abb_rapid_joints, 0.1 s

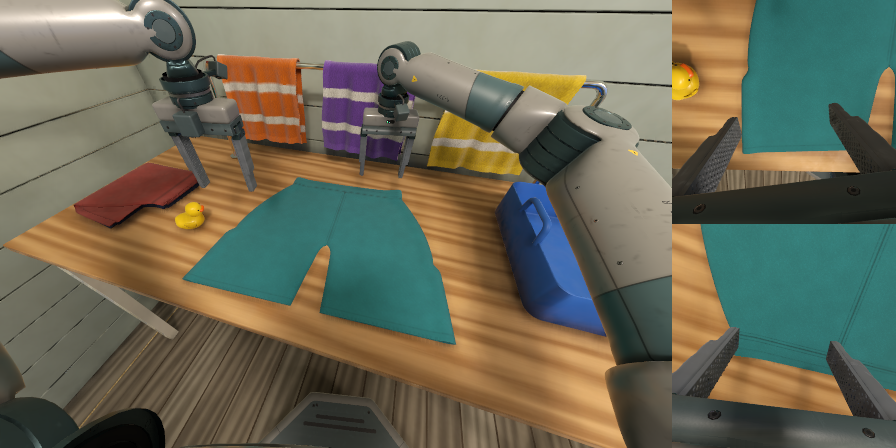R joints 96 16 -82 70 -89 100 -123, 715 -73 136, 3 0 -100, 3 100 0, 101. L joints 127 50 -110 111 114 -91 55, 531 285 203, 0 0 -100, -3 -100 0, 101. Torso joints 564. Base. Head 5 45. Camera 137 9 491, 70 6 -71, 9 -100 0
T_ROB_R: MoveAbsJ [96.5,15.8,-82.0,70.2,-88.9,100.4,-123.2], vmax, fine, tool0;
T_ROB_R: g_MoveTo 100.5;
T_ROB_L: MoveAbsJ [126.5,50.2,-109.7,111.1,113.8,-90.6,55.2], vmax, fine, tool0;
T_ROB_L: g_MoveTo 100.8;
Set_torso [563.7];
Set_base [0.0,0.0,0.0];
Set_head [5.0,44.9];

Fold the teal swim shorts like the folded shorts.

T_ROB_R: MoveAbsJ [95.9,17.1,-82.3,71.1,-89.7,99.5,-123.0], vmax, fine, tool0;
T_ROB_R: g_MoveTo 98.0;
T_ROB_L: MoveAbsJ [125.4,45.6,-108.2,115.6,115.1,-87.0,62.8], vmax, fine, tool0;
T_ROB_L: g_MoveTo 98.3;
Set_base [0.0,0.2,0.0];
